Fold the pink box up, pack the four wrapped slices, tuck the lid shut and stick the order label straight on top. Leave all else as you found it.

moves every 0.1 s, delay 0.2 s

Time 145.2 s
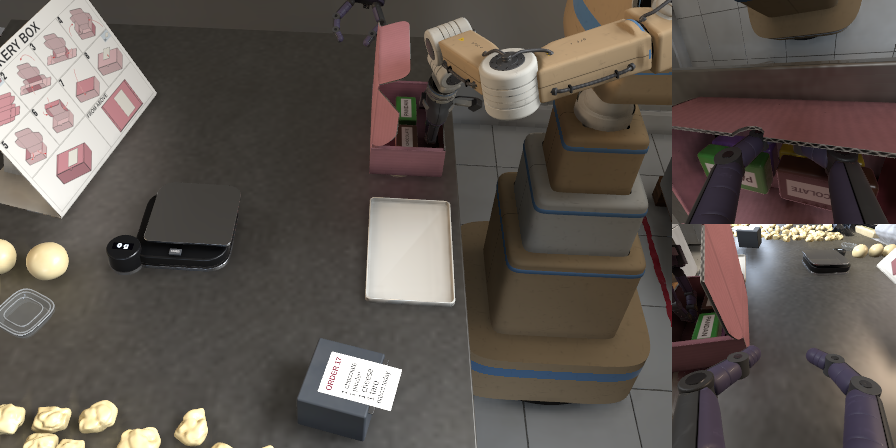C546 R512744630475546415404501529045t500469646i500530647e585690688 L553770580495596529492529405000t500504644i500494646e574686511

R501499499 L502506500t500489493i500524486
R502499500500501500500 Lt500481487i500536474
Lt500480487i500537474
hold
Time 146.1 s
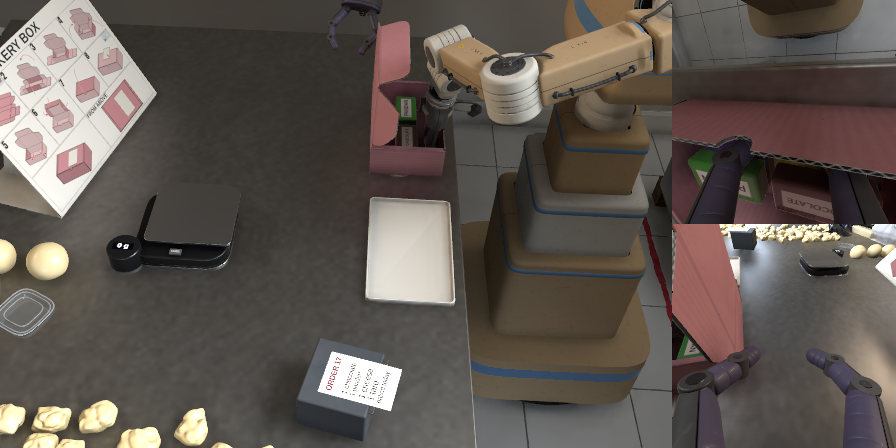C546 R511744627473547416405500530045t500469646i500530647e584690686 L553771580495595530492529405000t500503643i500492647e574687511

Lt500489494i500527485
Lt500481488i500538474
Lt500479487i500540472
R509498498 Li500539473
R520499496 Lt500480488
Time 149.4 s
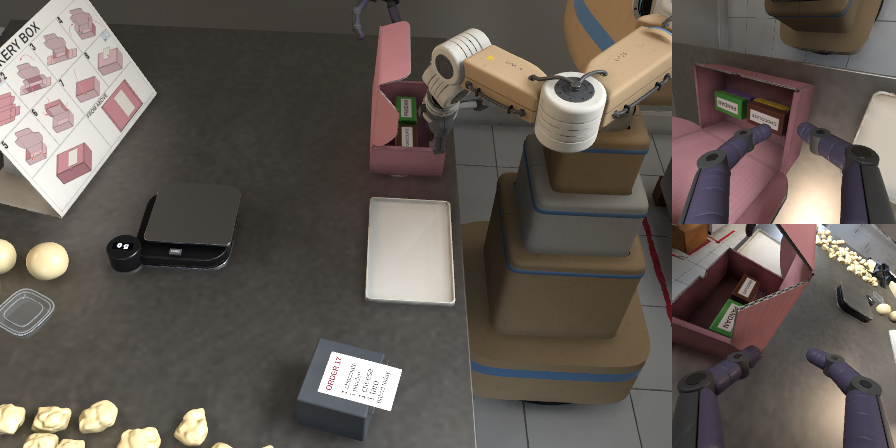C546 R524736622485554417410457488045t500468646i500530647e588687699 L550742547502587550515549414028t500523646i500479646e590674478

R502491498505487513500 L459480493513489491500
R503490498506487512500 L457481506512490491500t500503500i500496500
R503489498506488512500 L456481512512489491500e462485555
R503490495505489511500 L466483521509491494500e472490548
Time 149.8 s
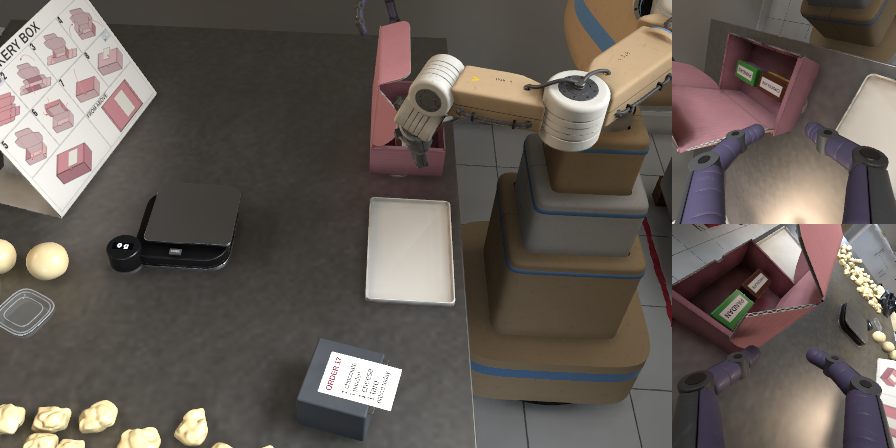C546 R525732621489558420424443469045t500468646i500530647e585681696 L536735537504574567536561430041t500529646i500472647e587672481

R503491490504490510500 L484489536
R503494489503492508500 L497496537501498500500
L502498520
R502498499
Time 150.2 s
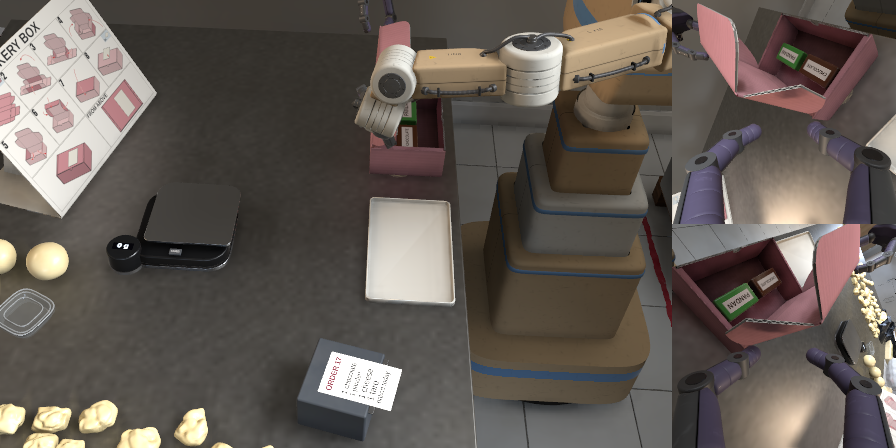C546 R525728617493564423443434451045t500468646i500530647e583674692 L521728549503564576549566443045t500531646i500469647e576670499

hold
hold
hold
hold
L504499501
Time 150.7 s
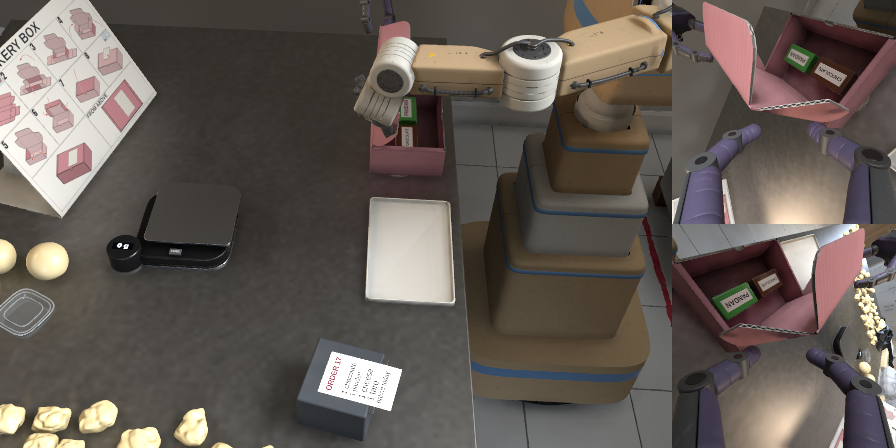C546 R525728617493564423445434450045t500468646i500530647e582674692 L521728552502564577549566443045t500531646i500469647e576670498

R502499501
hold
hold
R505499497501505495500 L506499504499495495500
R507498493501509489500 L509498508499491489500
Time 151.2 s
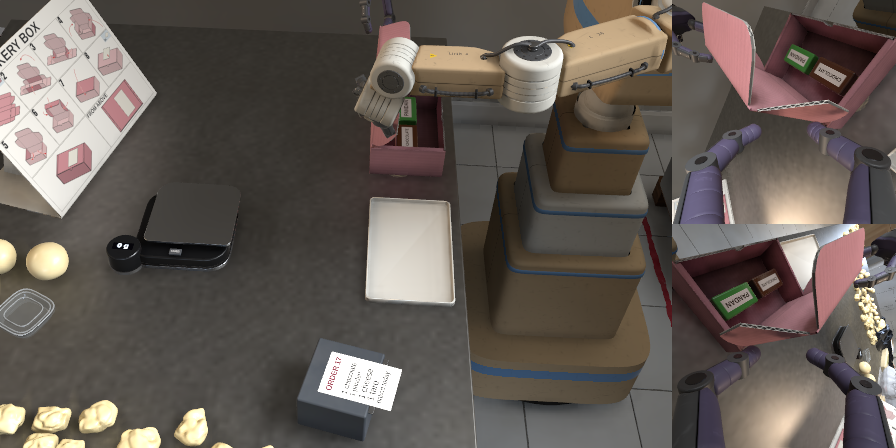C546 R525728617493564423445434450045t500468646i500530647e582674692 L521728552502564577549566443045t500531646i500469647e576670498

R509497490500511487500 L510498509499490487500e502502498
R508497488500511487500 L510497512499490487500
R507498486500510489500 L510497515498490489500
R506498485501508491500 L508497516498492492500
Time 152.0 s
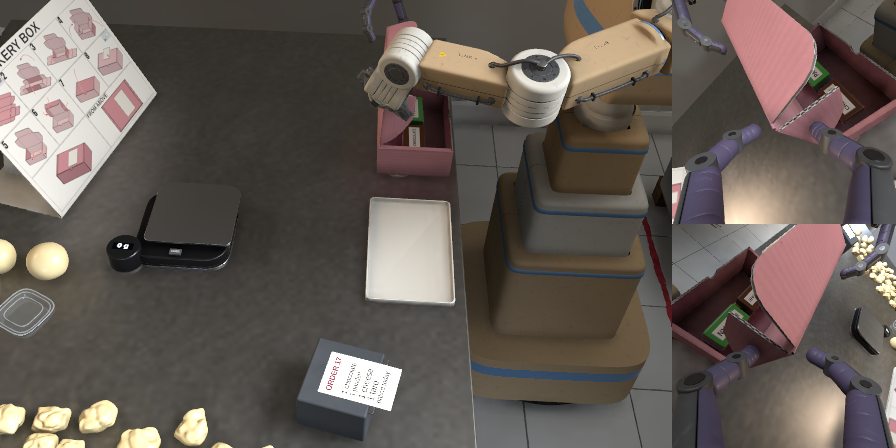C546 R528728609493567426420452464047t500467646i500530647e581676688 L526728559502567574576547455048t500533646i500469647e578674494

hold
R502498500499501500500t500503500
Rt500503500 Lt500496500
Rt500503500
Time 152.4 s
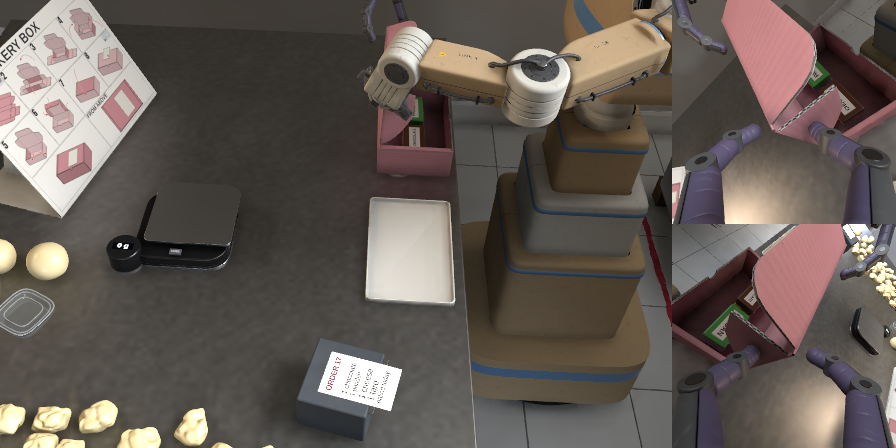C546 R528728609493567426420452464046t500468646i500530647e581676688 L525728559502567574576547455047t500532646i500469647e578674494

R511501498499496505500e503503507 L513501502501504505500
R525505497498492512500e509511523 L526505502503508512500
R531508497497489517500e514518528 L531507501504510517500
R526509498497488520500 L526509501505511520500
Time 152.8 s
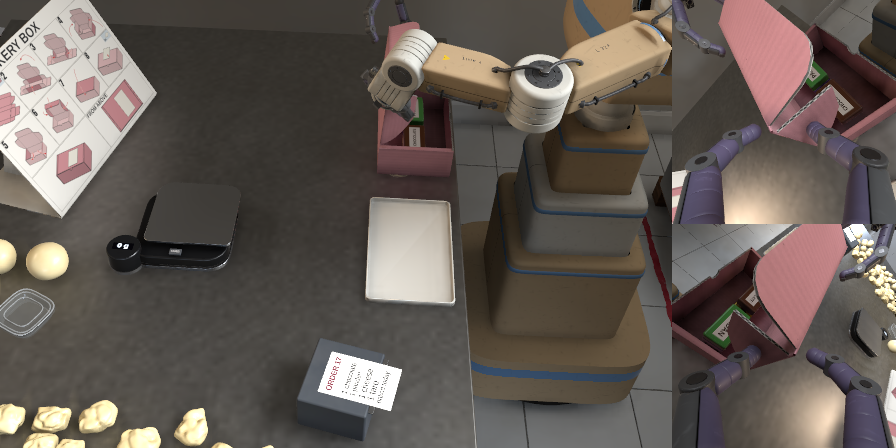C546 R531729609492567426423448462045t500469646i500530647e582676690 L528729559501567574571551453044t500530646i500469647e579675492

R521512499497488524500 L521512501506512523500
R518515500497488526500 L518514501506513525500t500501500
R516516500498488526500 L516515500505512525500
R514516500499488525500t500499500 L514517500503512525500t500502500
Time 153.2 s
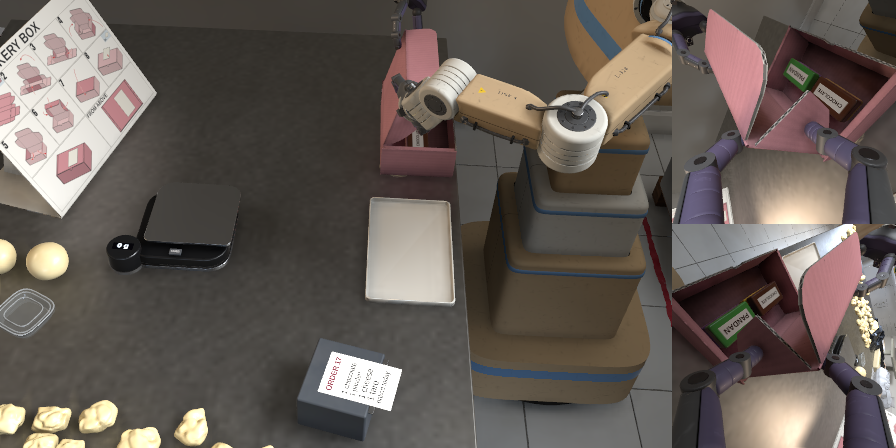C546 R541733608485561422451427453044t500470646i500531647e589684702 L538733559494560579543573447044t500529646i500468647e591683479

R512516500500488525500 L512518500502511526500i500502500
R510516500500489525500t500499500i500498499 L510517500501511525500i500503500
R507515501501491523500t500499500 L507515500501509523500t500501500
R505513501501492521500 L505514500500508521500t500498500
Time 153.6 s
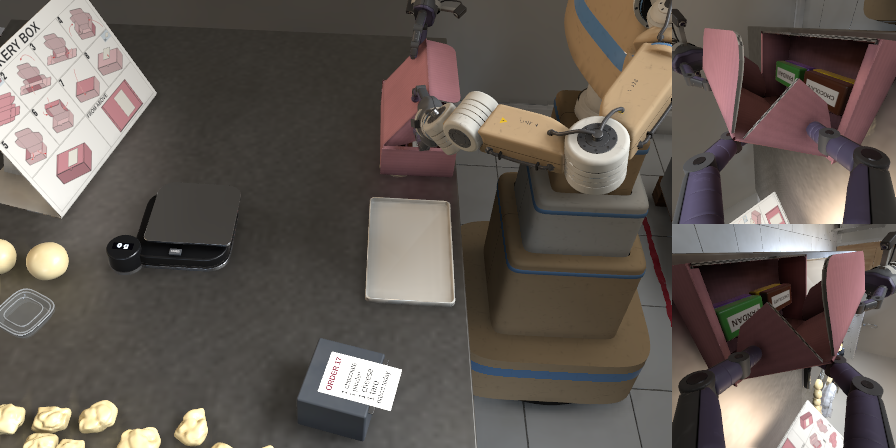C546 R546740607478554419489416447046t500469646i500532647e595691708 L544740558487553584505585447048t500531646i500467647e600689472

R504511500502494518500 L504512500499507518500t500494499i500508498
R503510500503495516500i500498500 L503511501498506516500i500509498
R502507500502496511500e500501499 L501507501499504511500t500494499
R501502500501498504500i500498500e498498499 L501502501
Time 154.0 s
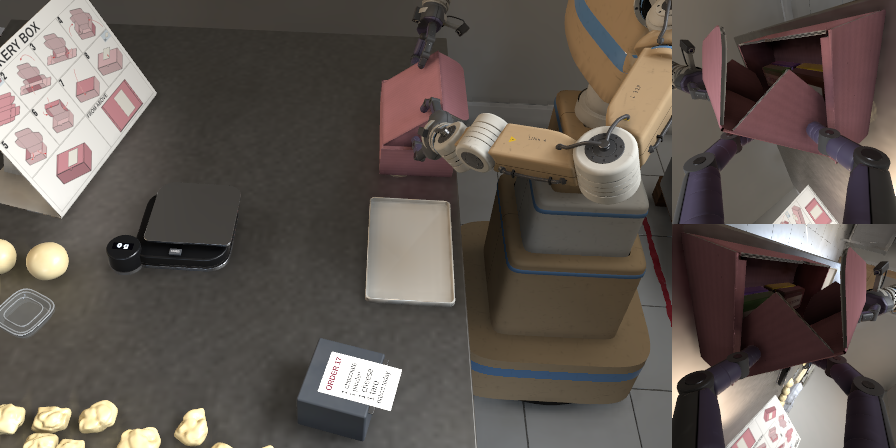C546 R548746607472549418520419445047t500468646i500532646e599696710 L545746558482549585474581448047t500530646i500467647e604692471

Li500508499
Ri500497500 Lt500496499i500506499
R501498500t500501500 Lt500498500i500503500
R503491512499500499500 L502499500498498498500i500502500
R505482529499501498500t500501500i500499500 L503498500496496495500t500499500i500501500
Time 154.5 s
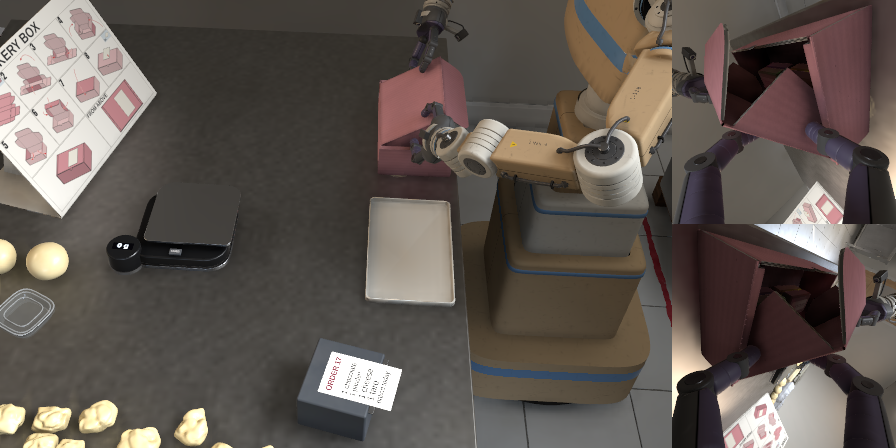C546 R548747608471549418527422444047t500468646i500531647e599696710 L545747558481548586468579448044t500530646i500469646e605693470

R515475532498502493500i500501500 L504498500495495492500
R528471523496504488500t500499500i500502500 L504498499495494491500
R536471506494505484500i500502500 L504498498495494491500i500501500
R537476491494505482500 L504498498495494491500t500501500i500499500
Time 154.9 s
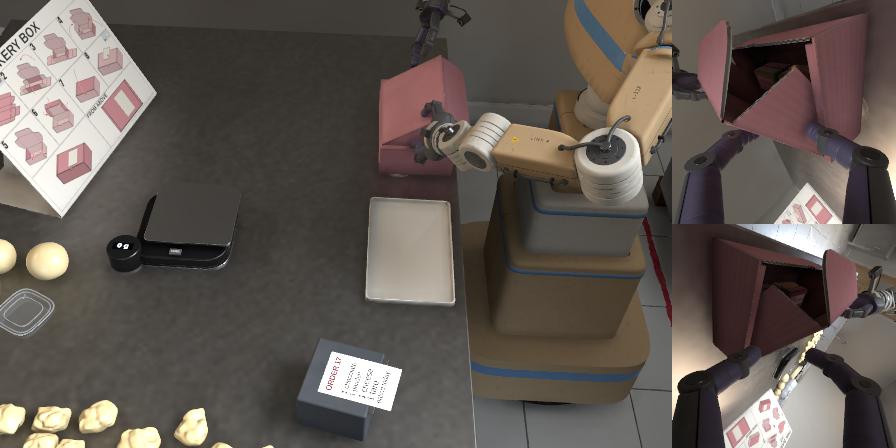C546 R551741616472549418522420445044t500469646i500530647e604692718 L546747558481553582476579443045t500530646i500468647e605692470

R531486475495505483500 L503499498495495491500
R524494462495504485500e483508482 L503499498495495491500
R520500454495503487500e477513472 L503498498494494491500
R515502452497503490500 L503498498494494491500t500501500
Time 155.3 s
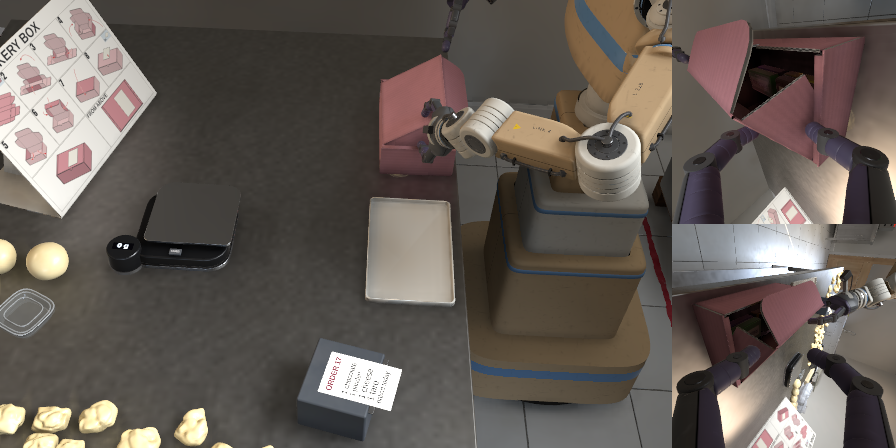C546 R565732613477548416497413451047t500468646i500531647e607690722 L547747557481562576492576436047t500530646i500467647e603690470

R509502452498502494500 L504498498495495491500
R503502452499501498500 L504498499495495491500i500503500
R499503451 L504498499495494491500
R498504452e482508454 L504498499495494491500
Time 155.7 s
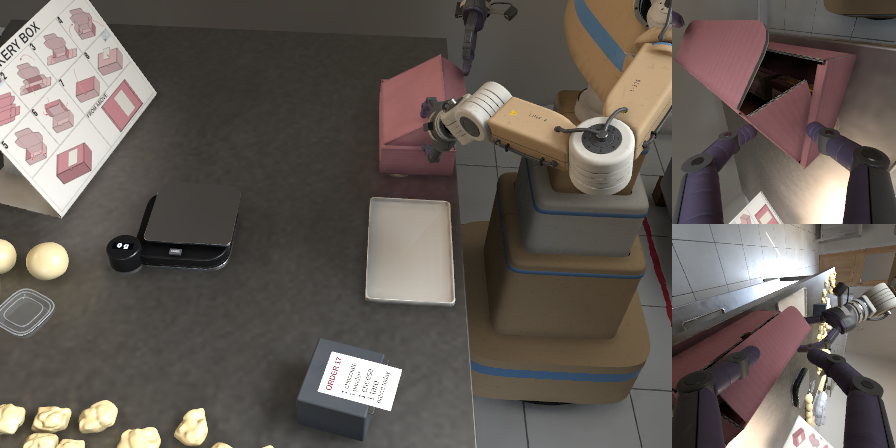C546 R571733593480547414482412456047t500468646i500531647e597696708 L548747556484570569507571430050t500531646i500465647e601688471

R499502466 L503499499496496494500i500505499
R500500487 Li500507499
hold
Li500509499
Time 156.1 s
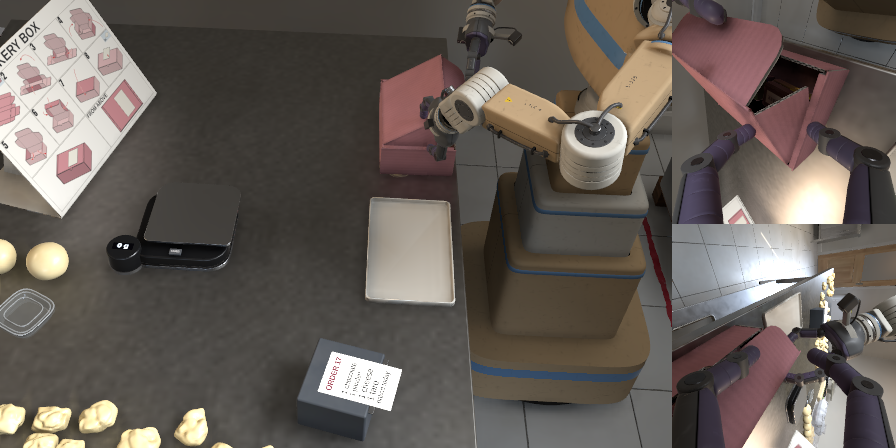C546 R570734573481547414481412456047t500468646i500531647e589700689 L549747555487576563522565427052t500531646i500463647e598686473

Li500509499
hold
R500498501 Li500509498
Li500509498
R500499501 Li500509498
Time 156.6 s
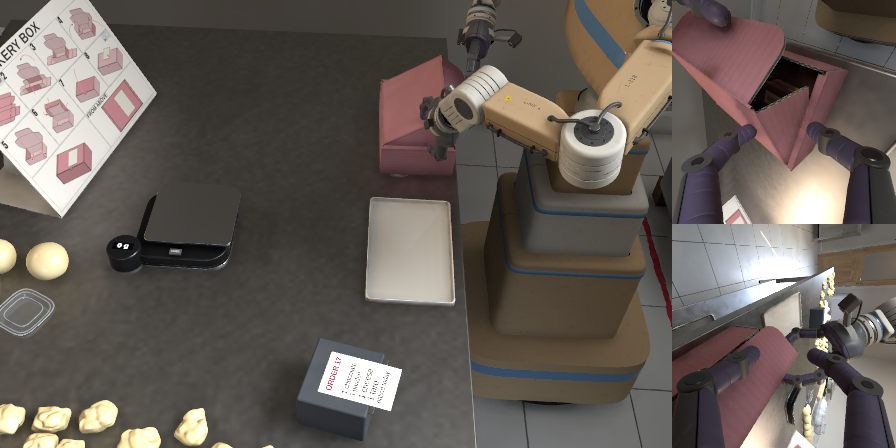C546 R570734573480547414481412456047t500468646i500531647e589700689 L549747555487576563522564427050t500531646i500465647e598686473

R500499501
Li500508499
hold
R500501502 L502499501
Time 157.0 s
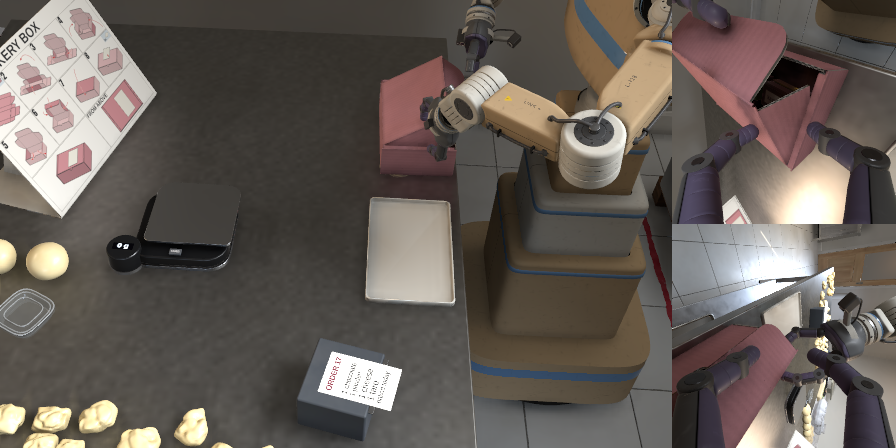C546 R569734573480547414481412456047t500468646i500531647e589700689 L549747555487576563522564427047t500531646i500467646e598686473

R496509503500499500500 L505500502500500500500i500507500
R493516504 L506500502500499500500
R492516503 L504500502
R491512502 Li500503500
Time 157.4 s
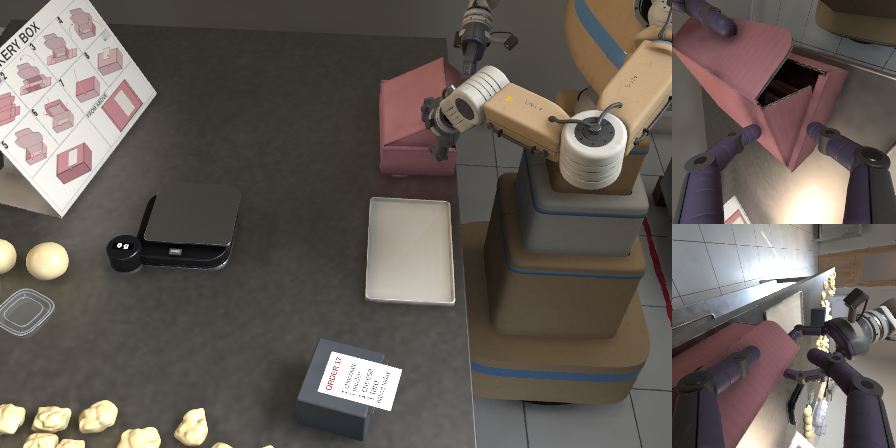C546 R568737574481547414482412456047t500468646i500531647e590701689 L550747555487576563522564427045t500531646i500470646e598686473

R490507501 Li500502500
R489503501500500500500 L501499501i500500499
R491501501t500497501 L502500501i500499500
R493501502 L504503501i500498500
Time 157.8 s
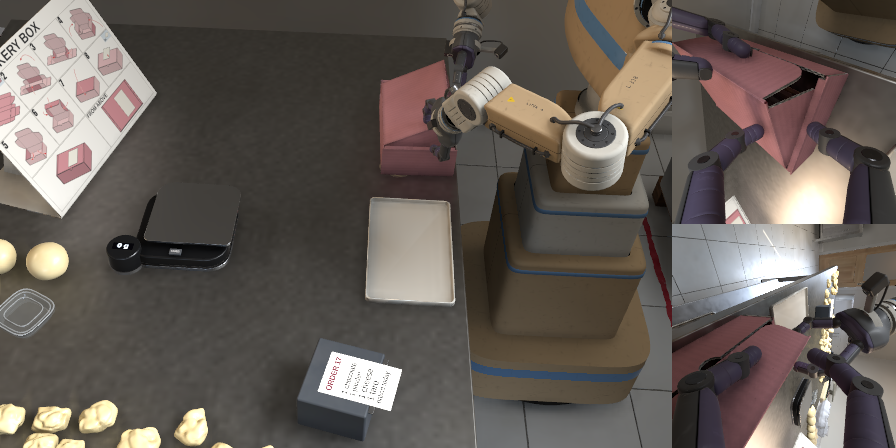C546 R564742574481547414481412456045t500469646i500531647e591703689 L551747555487576563523564427042t500531646i500472646e598687473

R498502501 L505505501i500498500
R501502501 L506507501i500498500
R505501501 L506510501
R506500501 L506510501e499501501
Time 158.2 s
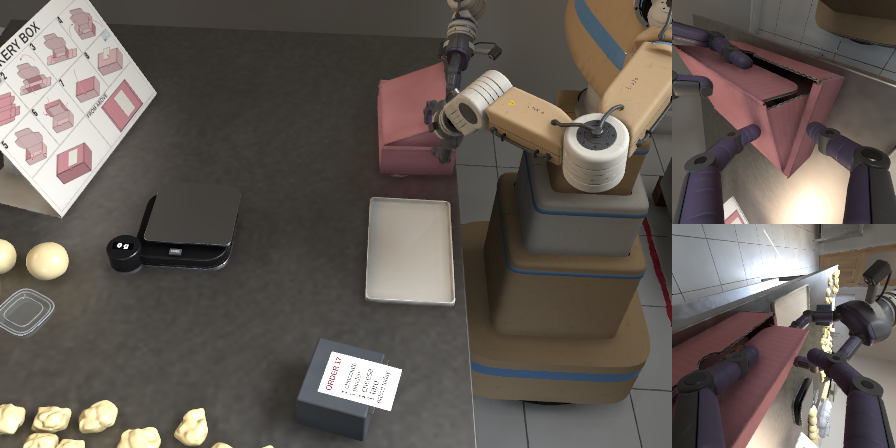C546 R562744574482547414481412456049t500466647i500531647e590703688 L551749555487576563523565427046t500531646i500468646e599687473

Rt500502499
Rt500503499
L502501502
Rt500504499 Li500504500
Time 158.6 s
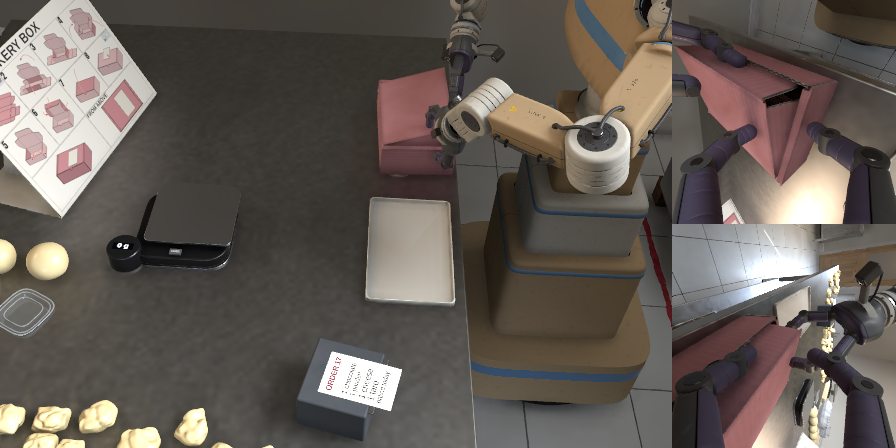C546 R563744574481547414481412456050t500465647i500531647e591704688 L553752555487576564523565427050t500531646i500465646e600688472

R503496501t500504499 L502502502499500500500
R511493501t500505499 L503506503499499500500i500505501
R517490505 L503510503499498500500i500506501
R514488519t500500501e503492520 L503512502
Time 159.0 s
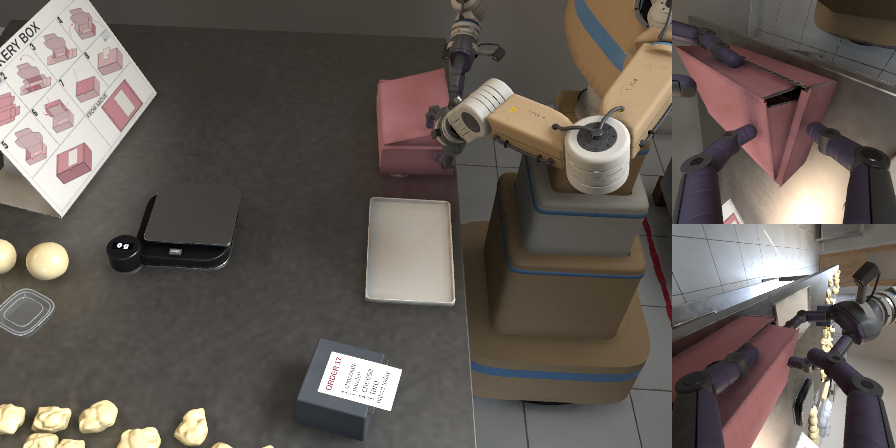C546 R565743574481547414481412456046t500468645i500531647e591704689 L553753555486576563523565427049t500531646i500466646e600688472

R508487533 L503513502499499500500i500504500
R505486539t500498501 L502512502
R504487538t500499500 L502510501
R504487538 L502508500
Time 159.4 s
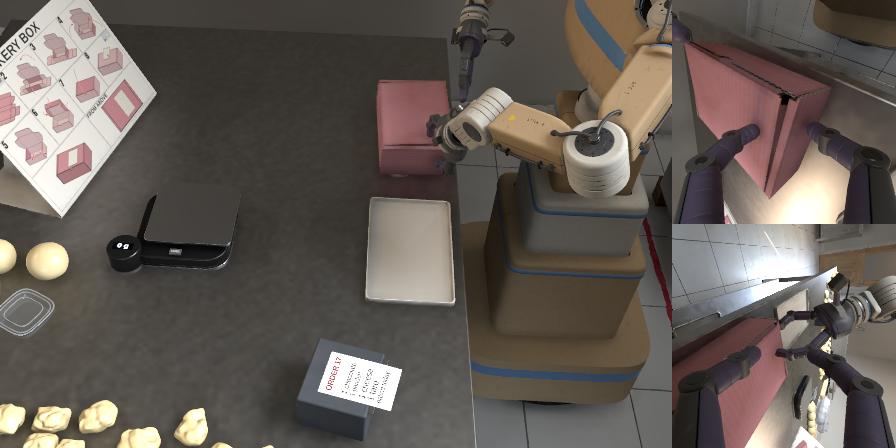C546 R569739584481547414481412456046t500468646i500531647e593701697 L554758556485576563524564427046t500531646i500468647e600690473

R505487537 L502505500
R504487538 L501505501
R503488534
R502493520 L501503502i500506500
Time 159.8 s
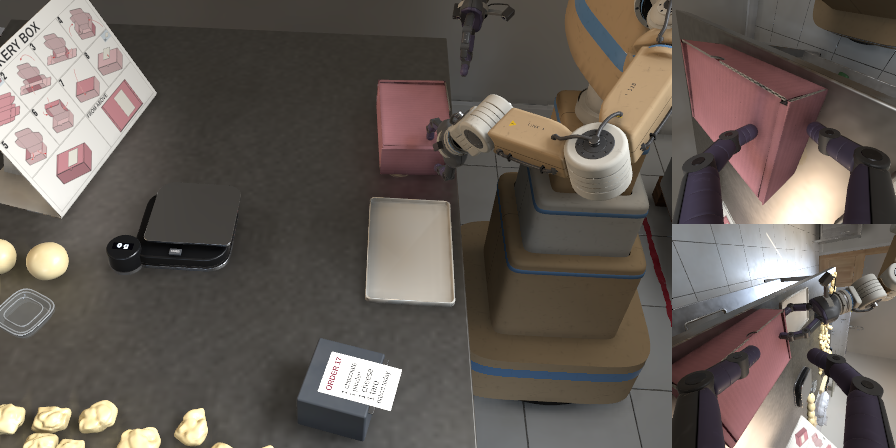C546 R571733602481547414482412456047t500468646i500531647e602694715 L554760555485576563524565428049t500531646i500465647e601692473

hold
hold
Li500507500
R499500500500501497500t500502500i500498500 L502498500
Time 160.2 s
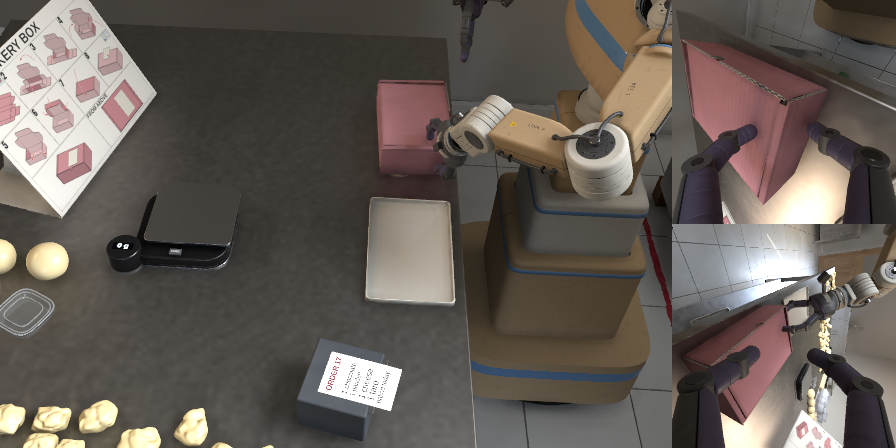C546 R571731607481547414481412456047t500468646i500531647e605692719 L554760555485576564524565428049t500531646i500465646e601692473

R490502499499506488500t500506499i500492499e492497494 L504485496499499500500
R483504497498510480500t500502500i500498500e488497490 L507471490501498501500t500499500i500505499
R481505495498512477500t500510497i500485496 L509467481504497503500t500492499i500509498
R481506495498512476500t500501500i500499500 L510470475507495504500t500499500i500501500
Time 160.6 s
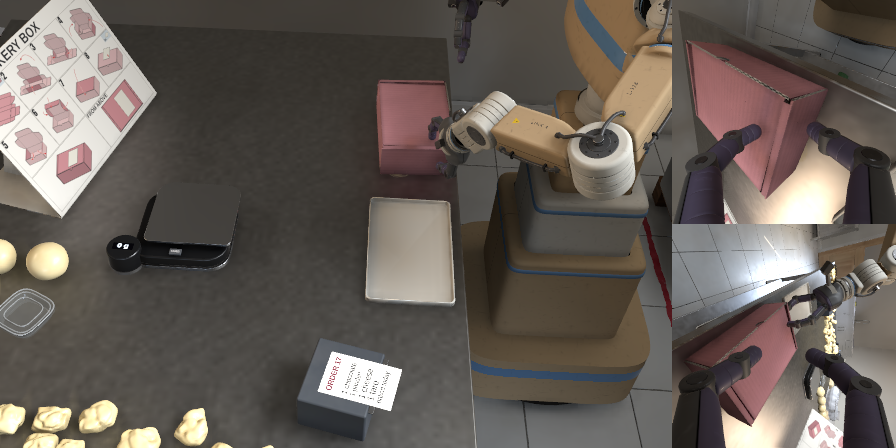C546 R567733606482549414464416460039t500472646i500527646e602691716 L555755553483575563525566429044t500531646i500471646e604689469

R480506496498512476500t500509498i500487497 L511473472508494504500t500495499i500508499
R480506497498512476500t500501502i500501502 L509474472509493505500t500500501i500499501
R479506497498512476500t500500501i500499501 L504475471509493506500t500495499i500507499
R479505496498512476500t500507499i500490498 L497478470510493506500t500501501i500499501
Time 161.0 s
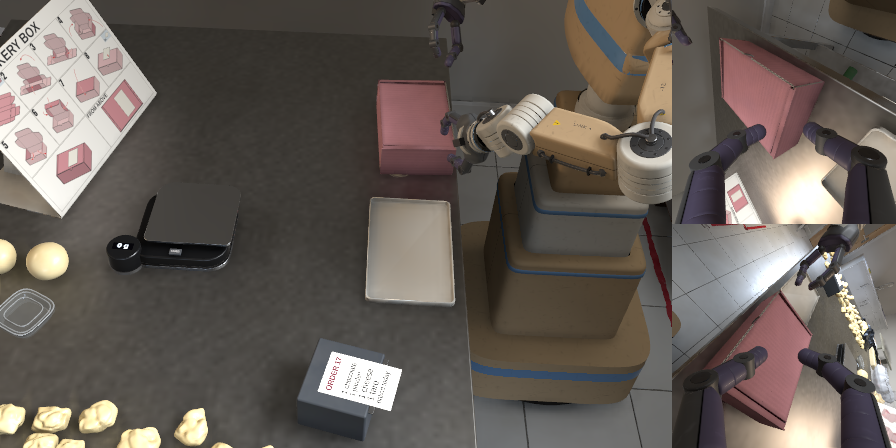C546 R558736604486552416430434472023t500478645i500518645e597692710 L559743542473567569527574439033t500526645i500476646e620680459

R480506497498512477500t500501500i500501500 L486484472510493506500t500495499i500507499
R480506497498513476500t500508498i500490497 L477490474509493506500t500501501i500499501
R480506497498513476500t500501501i500502502 L472494476508493505500t500496499i500506499
R479506497498512476500t500505499i500492498 L470496478508493505500t500500501i500499501
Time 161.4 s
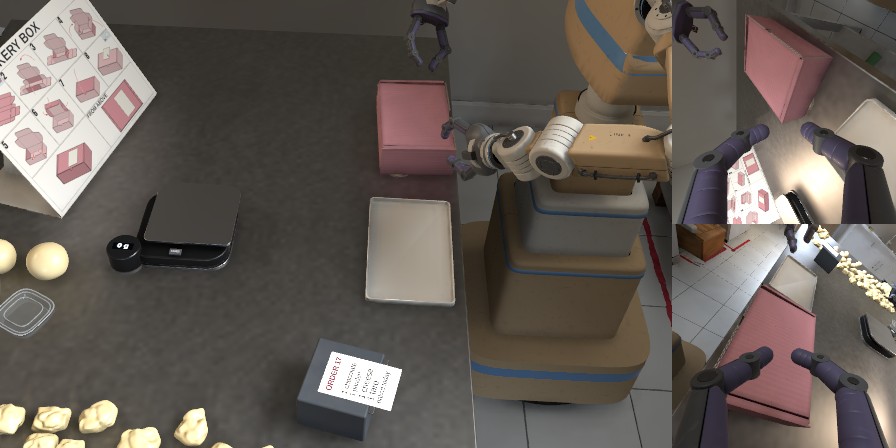C546 R550739603489553416410459486018t500481645i500516645e594693705 L554736531462556574526583451028t500524645i500479646e628674456

R479506497498512476500t500498501i500504502 L470496478508493506500t500497499i500505499
R483505497498511480500t500503499i500496499 L475496481507494505500t500501501i500498501
R491501498499506489500t500512495i500484493 L486497490504496503500t500499500
R499499501500502497500t500500501i500502501
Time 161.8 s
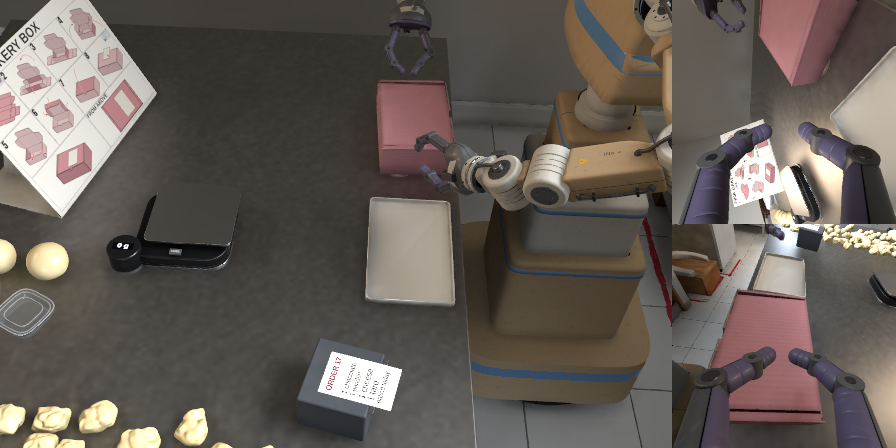C546 R540742601493553415400494505013t500483645i500513645e589694696 L541734521451543576523590464024t500522645i500481646e627676457

Rt500505499i500491497e498496500 Lt500499500
Rt500495504i500509505
Ri500506503
Rt500496502
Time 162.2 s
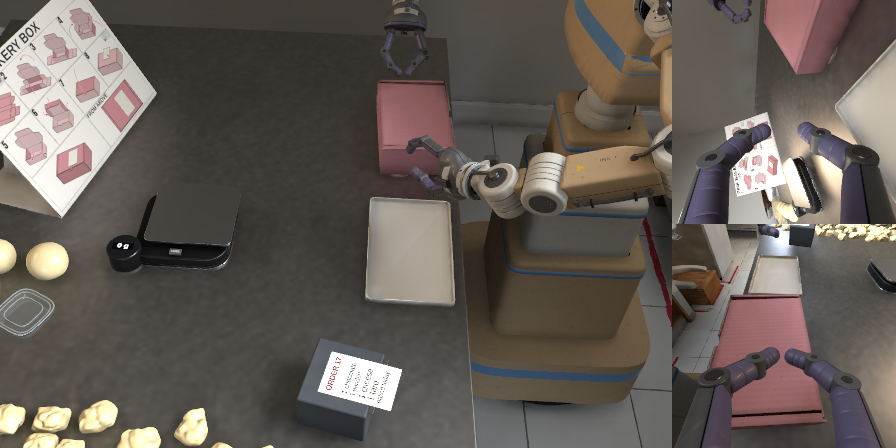C546 R539742601493553415400500508001t500489644i500507643e588693694 L539734519448541575523591466026t500522646i500479647e626677457

R501499500
hold
L500498501
L499497501
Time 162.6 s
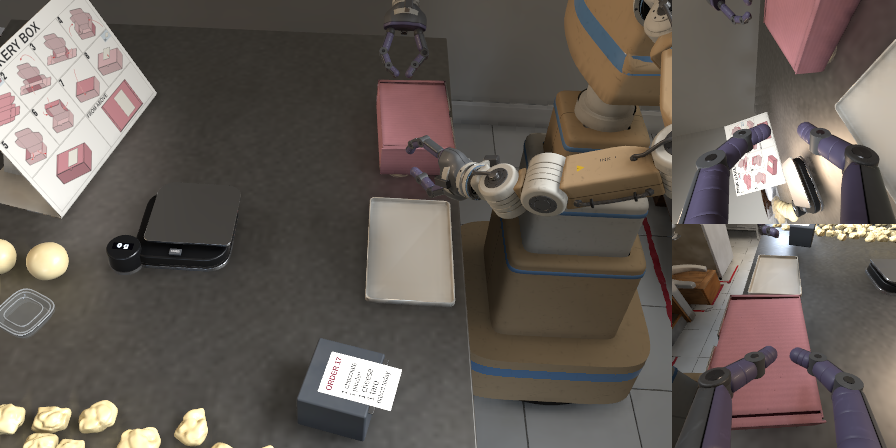C546 R539742600493553416400500508012t500485646i500514646e588693693 L538734519448541575523591466026t500522646i500479647e626677457

hold
hold
hold
B500502500
B500509500
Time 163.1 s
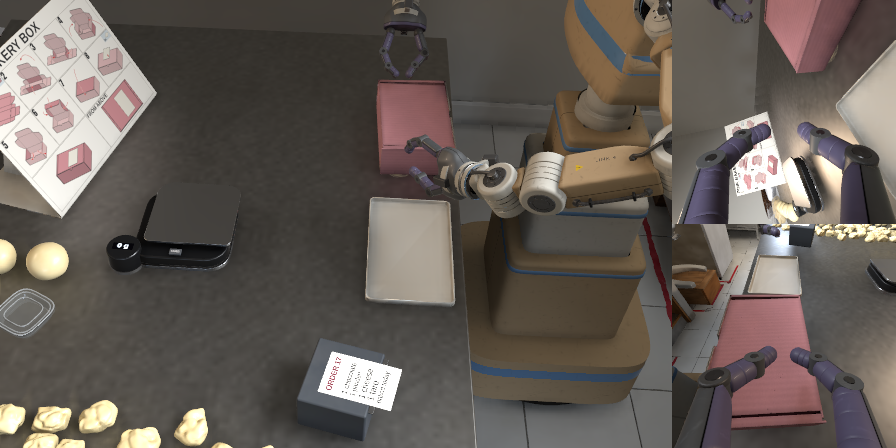C546 R539742600493553416400500508012t500485646i500514647e588693693 L538734519448541575523591466026t500522646i500479647e626677457

B500517500
B500525501
B500534501
B500542501
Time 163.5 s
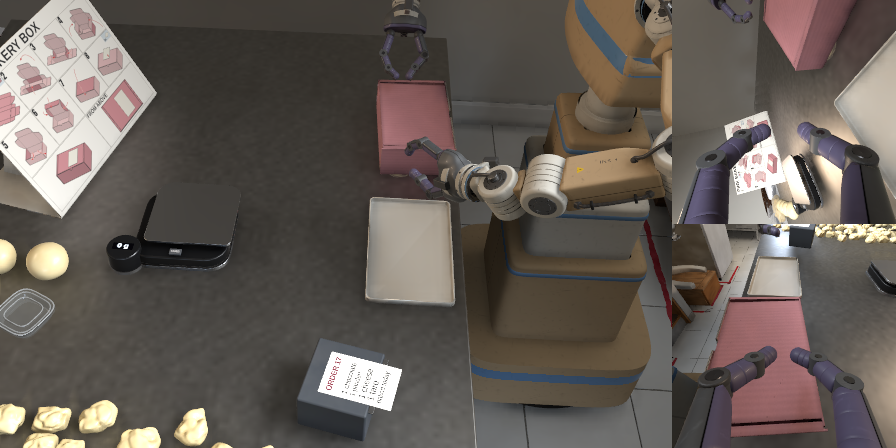C546 R539742597493553415400500508012t500485646i500514647e587693690 L538733516448541575523591466026t500522646i500479647e626677453

B500548501
B500554501
B500559501
B500563502
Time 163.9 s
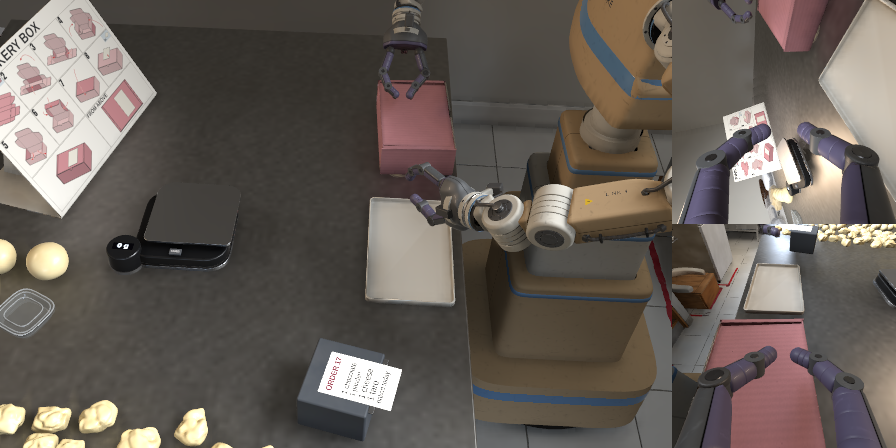C546 R538742579493553415400500508012t500485646i500514647e586693672 L537734498448541575523591466026t500522646i500479647e625677436

B499566502
B499568501
B500571501
B500570502
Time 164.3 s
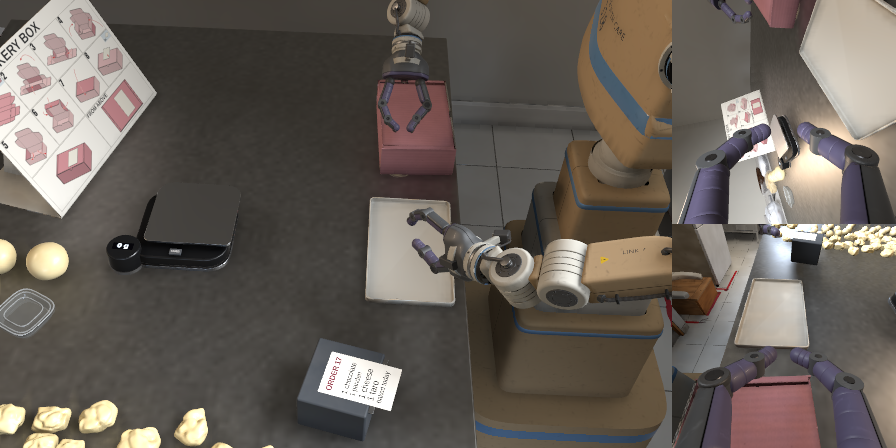C546 R536742552494553416400500507012t500485646i500514647e584693645 L536734471448541575523591466026t500522646i500479647e624677409

B500568502
L501498503500500500500 B500566501
B500560501
L502498502 B500556501
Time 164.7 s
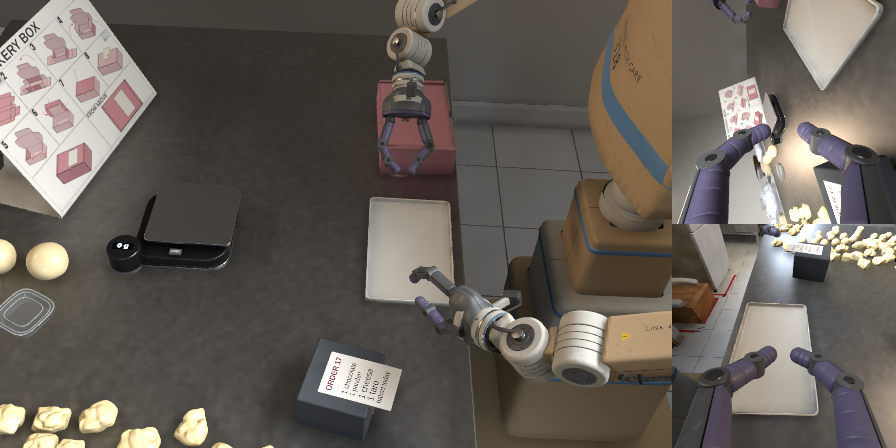C546 R535742521494553415400500507012t500485646i500514647e582693615 L535734440447541575523591467026t500522646i500479647e623677379

B500552501
B500545501
B500537501
B500529501
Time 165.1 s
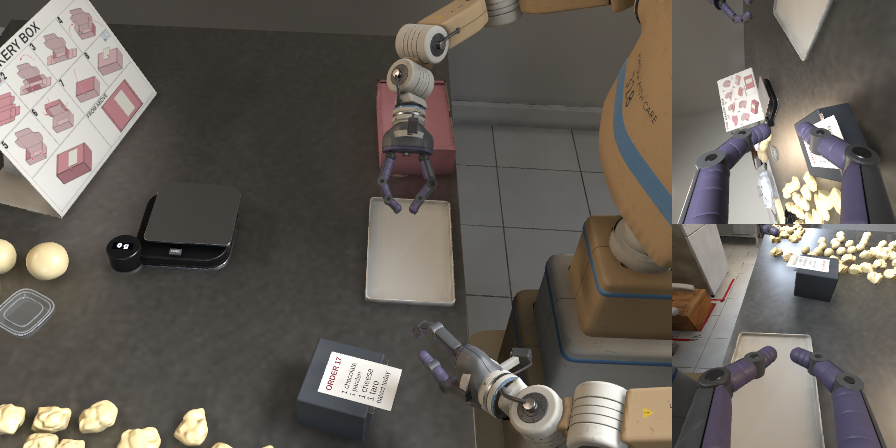C546 R533742496494553415400500507012t500485646i500514647e581693590 L534734415447541575524591467026t500522646i500479647e623677354

B500521501
B500513500
L501498501
hold
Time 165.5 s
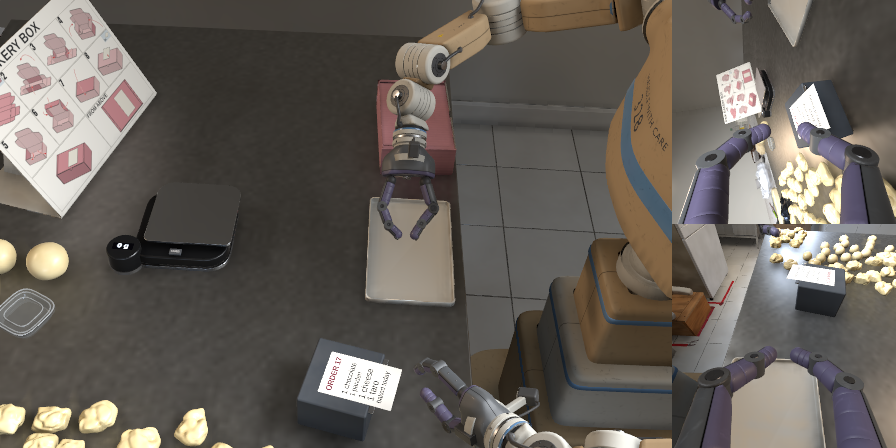C546 R533742483495553415400500506012t500485646i500514647e580693577 L533734401447541574524591467026t500522646i500479647e622677341

hold
hold
hold
hold
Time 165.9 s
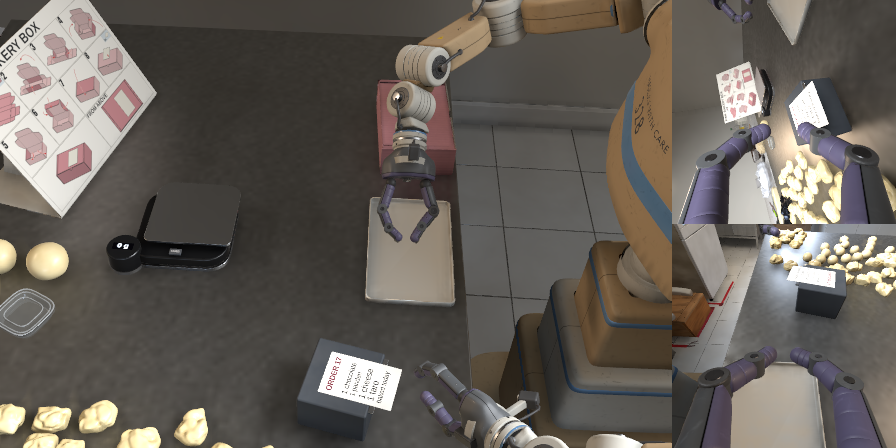C546 R533742482495553415400500506012t500485646i500514647e580693576 L533733401447541574524591467026t500522646i500479647e622677340

hold
hold
L496519501508500506500
L492540501516501511500
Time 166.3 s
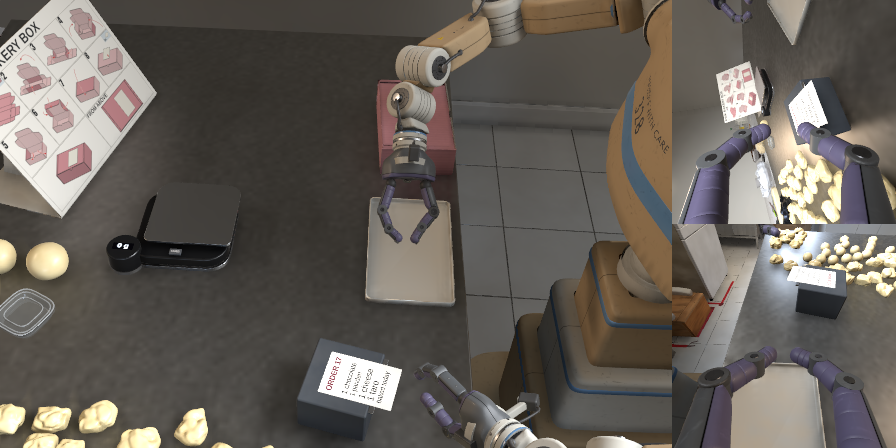C546 R533742482495553415400500506012t500485646i500514647e580693575 L533734400447541574524591467026t500522646i500479647e622677340

L491548502518501513500
L492545505517500513500i500502500
L492532512513500510500i500501500
L490516518508499506500
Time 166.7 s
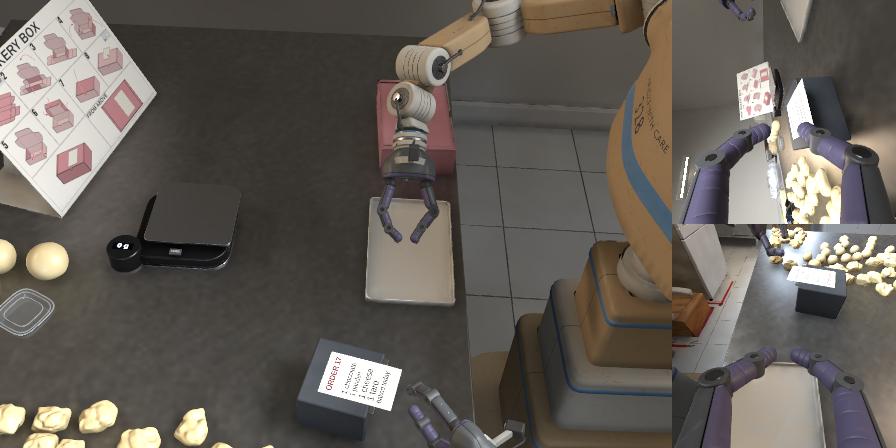C546 R533742482495553415400500507012t500485646i500514647e580693575 L530747401445520581512598484026t500522646i500479647e616694346

L487506521505499504500t500499500
L488504520503499503500t500496500i500505500
L493501512
Lt500496500i500505500
